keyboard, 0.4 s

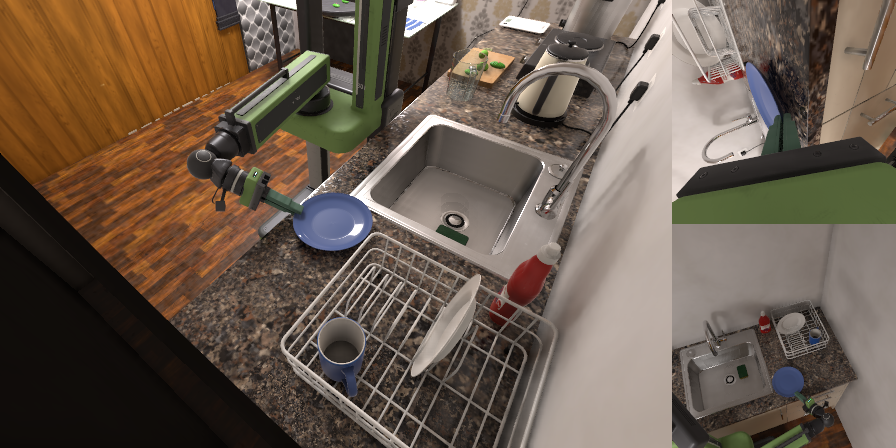R -103 625 589, 88 42 -21, -39 91 16, 3. Camera 1558, 0 76 65, 100 1 0

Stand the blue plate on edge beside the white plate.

> a3 r1 w1 x3
